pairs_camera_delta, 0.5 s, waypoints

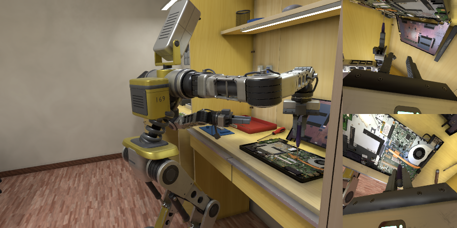R 470 69 820, 5 98 22, 87 6 -49, 13. L 337 28 982, 90 5 -43, 43 -22 87, 36. Base. Camera 399, -5 -97 -22

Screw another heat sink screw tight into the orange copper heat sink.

R: position x=-1 y=-2 z=-1 rotation rx=-3.4 ry=-60.1 rz=-13.5 grip=-13 | L: position x=+0 y=+0 z=+0 | base forward=+0 left=+0 turn_left=+0.0
